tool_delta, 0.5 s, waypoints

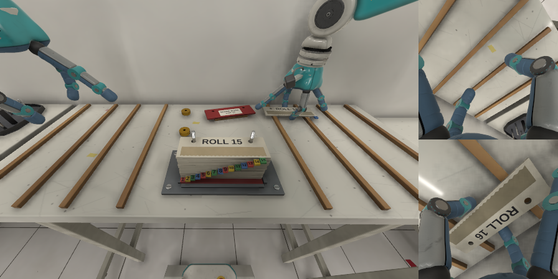R 237 220 362, -1 100 0, 5 0 100, 44, tips 0 -29 123, 93 0 111, 0 29 123, -96 0 109. L -248 111 204, 0 100 0, 0 0 -100, 57, tips 0 35 124, 96 0 109, 0 -35 123, -96 0 109. Base. Head 0 43. Camera 234, 0 68 73, 100 0 0

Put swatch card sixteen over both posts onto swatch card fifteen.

R519478459500500500484t500506498i495500504m500490497r506500505 L500500500t500501500i500500500m500500500r500500500 B500500500 E500500
